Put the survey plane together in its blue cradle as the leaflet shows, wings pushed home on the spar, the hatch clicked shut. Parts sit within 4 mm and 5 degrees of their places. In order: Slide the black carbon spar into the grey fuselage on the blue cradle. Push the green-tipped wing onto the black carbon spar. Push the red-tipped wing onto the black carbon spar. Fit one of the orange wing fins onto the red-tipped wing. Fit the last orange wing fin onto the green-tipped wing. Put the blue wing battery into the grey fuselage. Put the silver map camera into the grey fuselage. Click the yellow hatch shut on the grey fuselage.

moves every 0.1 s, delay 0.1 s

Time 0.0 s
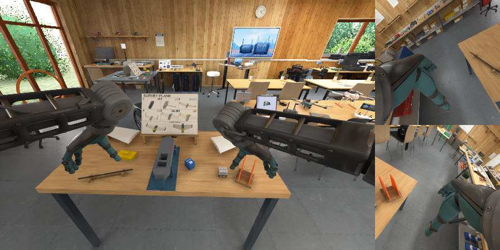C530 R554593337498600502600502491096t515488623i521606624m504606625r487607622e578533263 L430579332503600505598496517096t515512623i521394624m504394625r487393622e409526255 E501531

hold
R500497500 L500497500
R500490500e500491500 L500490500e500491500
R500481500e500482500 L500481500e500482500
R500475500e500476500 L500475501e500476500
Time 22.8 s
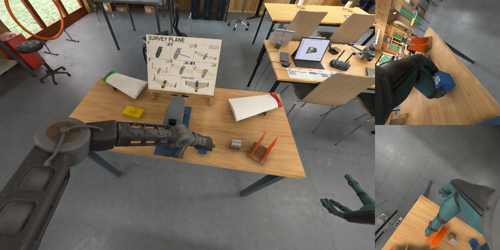C555 R632631276510550586495587451096t515488623i521606624m504606625r487607622e632541171 L520669334505593537401500512039t516480624i524427626m506427625r490457556e424577289 E508555

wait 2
Lt501487498i499507499m500506499
Lt500498500i500501500m500501500
Lt500502500i500498500m500498500
Lt500503500i500496500m500496500
Lt500507500i500492500m500492500r500501502
Lt500510500i500491500m500491500r500501505
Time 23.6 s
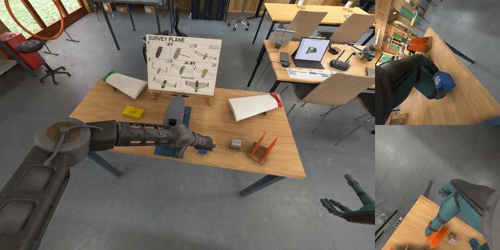C555 R632631276510550586495587451096t515488623i521606624m504606625r487607622e632541171 L520669334505593537401500512045t516484625i524424626m506424625r490457556e424577289 E508555

Lt500507500r500501505
Lt500503500r500501506
Lr500501505
Lr500501504
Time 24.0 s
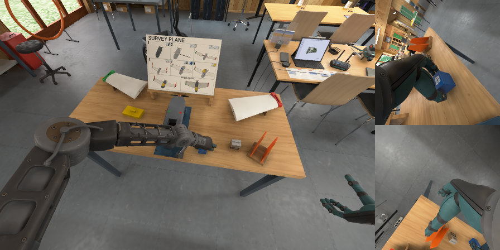C555 R632631276510550586495587451096t515488623i521606624m504606625r487607622e632541171 L520669334505593537401500512061t515492625i524416626m507416625r490459562e424577289 E508555

Lt500499500
Lr500500501
L500498498
L500490496
L499479493
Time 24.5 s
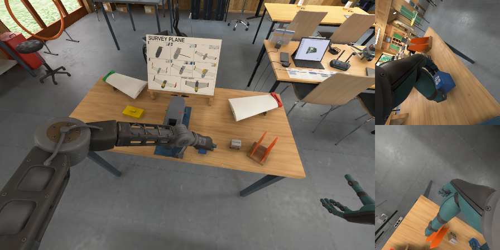C555 R632631276510550586495587451096t515488623i521606624m504606625r487607622e632541171 L520669334505593537401500512060t515491625i524416626m507416625r490460565e424577289 E508555

L498466491
L498462490e491470499
L499466493
L500478495
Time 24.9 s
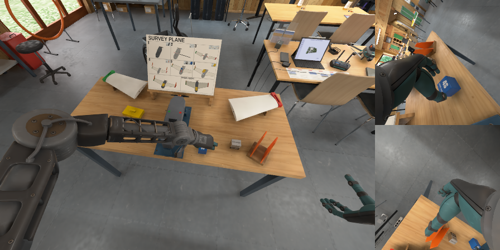C555 R632631276510550586495587451096t515488623i521606624m504606625r487607622e632541171 L519657331505593537401500512060t515491625i524416626m506416625r490459566e421568289 E508555

L500490498500500500500
L499497499
hold
L500500500
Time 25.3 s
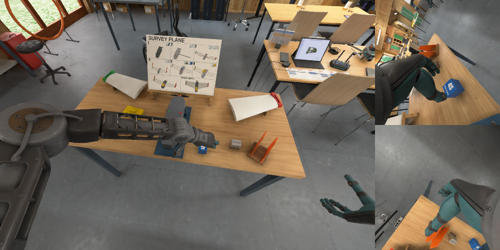C555 R632631276510550586495587451096t515488623i521606624m504606625r487607622e632542171 L519651329505593537401500512060t515491625i524416626m506416625r490459566e419564288 E508555

hold
B500500493
B500500478
B500500458
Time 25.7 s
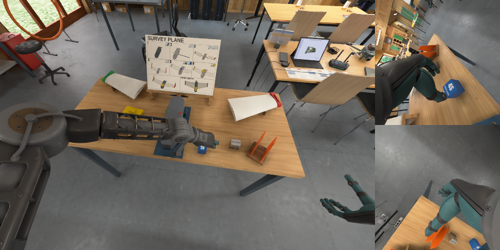C555 R633631275510550586494587451096t515488623i521606624m504606625r487607622e632542171 L520651329505593537401500513060t515491625i524416626m506416625r490459566e419564288 E508555

B500500443
B500500433
B500500431
B500500435
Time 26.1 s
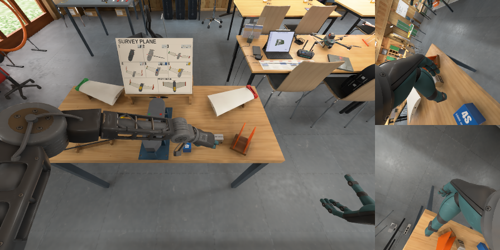C555 R631632269514550586492587451096t515488623i521606624m504606625r487607622e626543167 L521653328507593537402500517060t515491625i524416626m506416625r490459566e417565290 E508555

B500500446
B500500462
B500500481
hold
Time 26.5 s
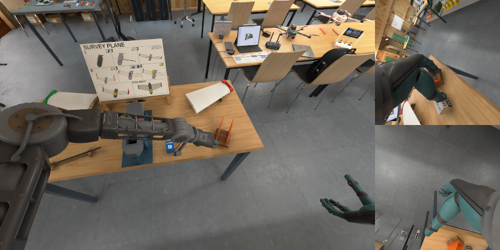C554 R633630275511550586494587451096t515488623i521606624m504606625r487607622e632541171 L521651330505593537401500514060t515491625i524416626m506416625r490459566e420563290 E508555

hold
hold
hold
hold
hold
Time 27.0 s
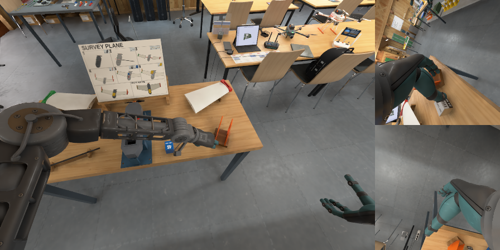C554 R633630276510550586494587451096t515488623i521606624m504606625r487607622e632541171 L520651330505593537401500513060t515491625i524416626m506416625r490459566e420563290 E508555

L494498501500497500500t500491500i500509500m500510500
L486495503500493500500t500489500i500511500m500512500
L475491506500487500500t500489500i500511500m500512500
L468489507500483500500t500491500i500506500m500505500
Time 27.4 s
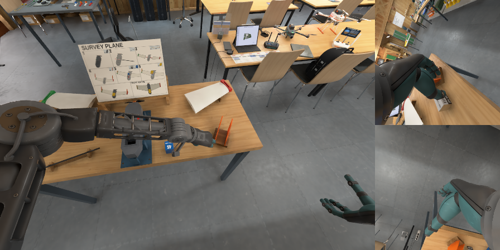C554 R633630276510550586494587451096t515488623i521606624m504606625r487607622e632541171 L517650331503593537400500507042t515482625i524425626m506425625r490459566e418562289 E508555

L464487508500480500500t499497500i500506500m500505500
L463486508500479500500t499496500m500503500
L462487508500479500500t500496499i500504499m500503499
L462487509500480500500t500498500i500501500m500501500
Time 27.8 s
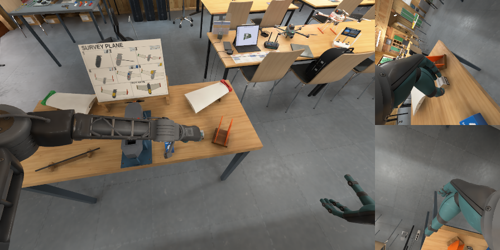C554 R633630276510550586494587451096t515488623i521606624m504606625r487607622e632541171 L502645334492593537402500479030t515476625i524431626m506431625r490459566e406560286 E508555

L461487509500480500500e474498487
L460488509500479500500i500499500e477496487
L458489509500479501500
L456491510500480501500
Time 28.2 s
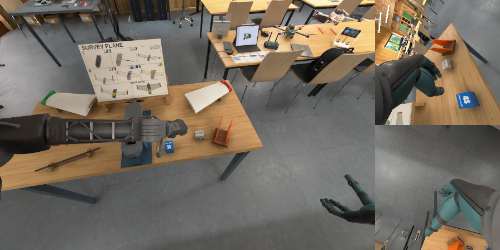C554 R633630276510550586494587451096t515488623i521606624m504606625r487607622e632541171 L485639337483593533412501452028t515475625i524432625m506432625r490459566e395560280 E508555

L454491511500480500500
L454492511500480500500
L458494509500483500500e481499485
L465496508500486501500e487498489
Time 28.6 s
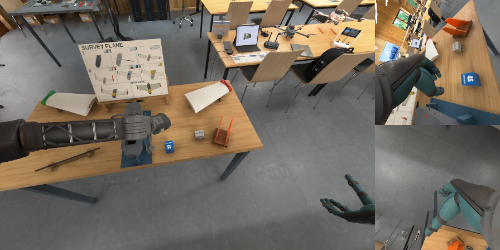C554 R633630276510550586494587451096t515488623i521606624m504606625r487607622e632541171 L466636341474593527429500430028t515475625i524432625m506432625r490459566e385561273 E508555

L475498506500490501500e492499493
L481499505500492500500e493501494
L474499506500490500500e490501491
L460499509500486500500e485502486
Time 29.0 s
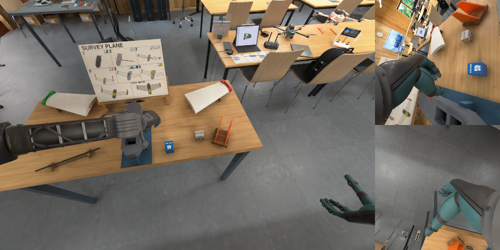C554 R633631276510550586494587451096t515488623i521606624m504606625r487607622e632541171 L456635343471593523439500421028t515475625i524432625m506432625r490459566e381561269 E508555

L449499512500483500500e484502484
L445499513500483500500
L444501513500483500500
L443502512500484501500
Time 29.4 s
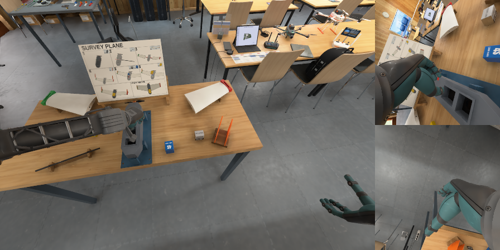C554 R633631276510550586494587451096t515488623i521606624m504606625r487607622e632541171 L435635347466593516459500409028t515475625i524432625m506432625r490459566e374562263 E508555

L442504513500486501500e488503485
L443505513500487500500e490503487
L444508513500488500500e491505488
L444511512500489500500e493505490
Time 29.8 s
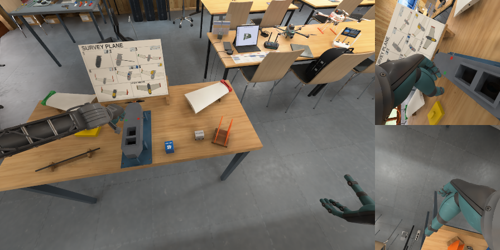C554 R633631276510550586494587451096t515488623i521606624m504606625r487607622e632541171 L411637352464593508478500402028t515475625i524432625m506432625r490459566e369563257 E508555

L445515512500491500500
L446517512500492500500
L447522512500493500500
L448525511500494501500
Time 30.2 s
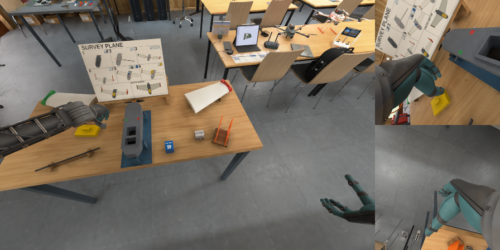C554 R633630276510550586494587451096t515488623i521606624m504606625r487607622e632541171 L389643356463593503491500400028t515475625i524432625m506432625r490459566e367565253 E508555

L450527511501496501500e503506504
L451528511501496500500
L451528511500496500500
L454527510500497500500
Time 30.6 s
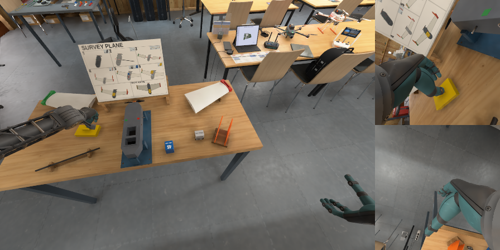C554 R633630276510550586494587451096t515488623i521606624m504606625r487607622e632541171 L368654360463593501497500400028t515475625i524432625m506432625r490459566e368569255 E508555

L464521508501498500500
L476514505501498500500
L488507503
hold
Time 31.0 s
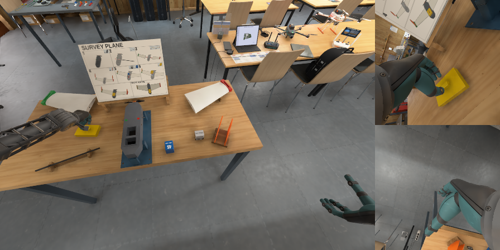C554 R633630276510550586494587451096t515488623i521606624m504606625r487607622e632541171 L355662363463593500501500400028t515475625i524432625m506432625r490459566e370573258 E508555

hold
hold
L498503499
L496508499
L494512499
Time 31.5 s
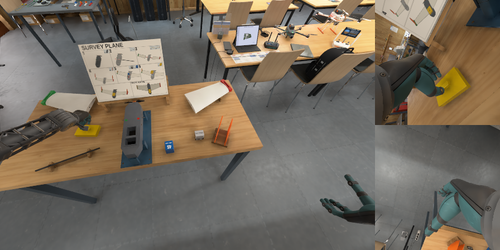C554 R633630276510550586494587451096t515488623i521606624m504606625r487607622e632541171 L355662363463593500501500400028t515475625i524432625m506432625r490459566e371573259 E508555

L495514499
L495513499
L496510500
L497506501
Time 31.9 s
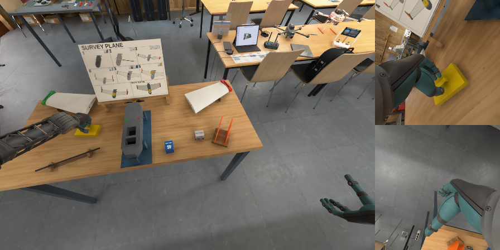C554 R633630276510550586494587451096t515488623i521606624m504606625r487607622e632541171 L352667362463593500501500400028t515475625i524432625m506432625r490459566e372576260 E508555

hold
L500501499
hold
hold
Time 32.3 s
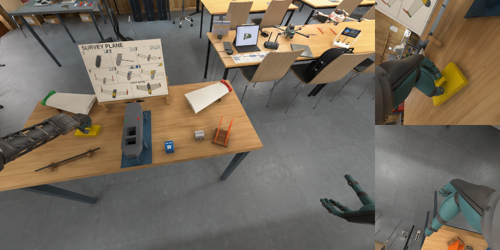C554 R633630276510550586494587451096t515488623i521606624m504606625r487607622e632541171 L352669362463593500501500400028t515475625i524433625m506432625r490459566e373577261 E508555

Lt500493499i500504500m500505500
hold
Lt500494500i500504500m500505500
Lt500496500i500504500m500505500
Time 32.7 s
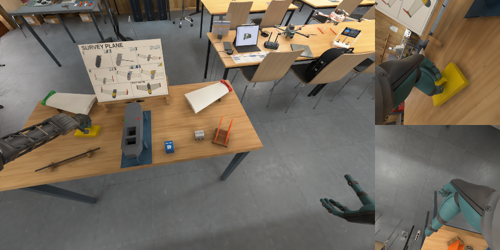C554 R633630276510550586494587451096t515488623i521606624m504606625r487607622e632541171 L352669362463593500501501400019t515470624i524435625m506436625r490459566e372576261 E508555

Lt500502500i500505500m500505500
Li500505500m500505500
Li500506500m500505500
Li500506500m500505500
